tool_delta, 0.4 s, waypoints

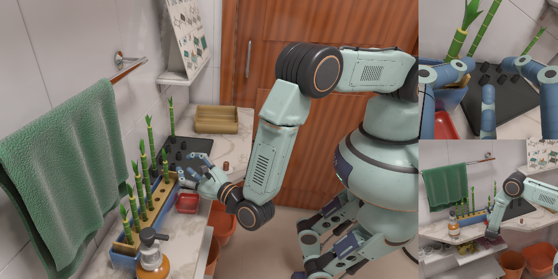R -63 479 641, -71 -2 70, 70 1 71, 36, tips 0 -26 147, 22 13 146, -23 13 147. Base. Camera 594, 0 51 86, 100 -1 0

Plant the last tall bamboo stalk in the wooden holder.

R505525557549499500501i500500500m500500500 B500500500
